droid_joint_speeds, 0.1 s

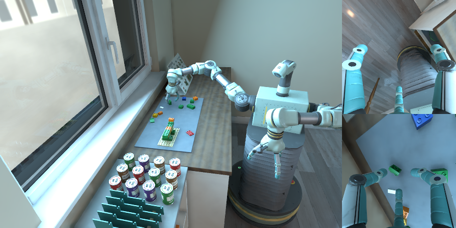R joints 54 134 -72 83 -112 99 56, -19 -781 67, -18 -23 -96, 64 71 -29, 60, tips 0 -38 147, 33 19 147, -33 19 147. L joints 118 6 -99 72 -100 115 -64, 510 -16 130, 0 0 -100, 0 -100 0, 142, tips 0 82 147, 71 -41 147, -71 -41 147. Torso joints 121. Base. Camera 1325 -52 841, -75 -41 -51, -44 89 -7

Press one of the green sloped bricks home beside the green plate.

[0.01, -0.12, -0.04, -0.56, 0.44, 0.33, -0.65, 0.58, 0.000, 0.000, 0.000, 0.000, 0.000, 0.000, 0.000, 0.000, 0.000, 0.00, 0.00, 0.00, 0.00, 0.00, 0.00, 0.00, 0.00, 0.000, 0.000, 0.000, 0.000, 0.000, 0.000, 0.000, 0.000, 0.000, 0.000, 0.000, 0.000, 0.00]
